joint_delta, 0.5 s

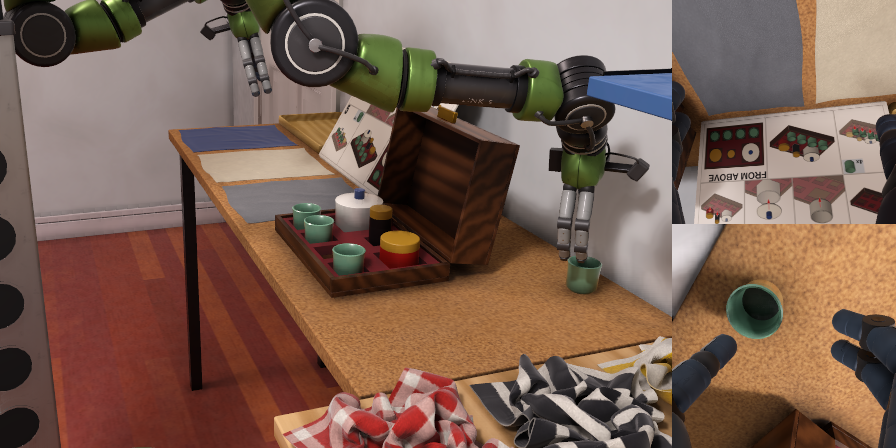R joints 31 22 64 38 -65 108, 598 -464 867, 6 -4 -100, -87 -49 -3, 66, tips 0 -42 145, 12 41 147, -12 41 147. L joints -7 -9 124 -31 -85 -113, 470 217 998, 22 -13 -97, 50 87 0, 126, tips 0 75 145, 12 -74 147, -12 -74 147. Torso joints 741. Base. Camera -286 -1079 1263, 55 75 -35, 81 -58 3

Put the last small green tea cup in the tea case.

R484542418508555497501t500500500i500500500m500500500 L500499501500500500500
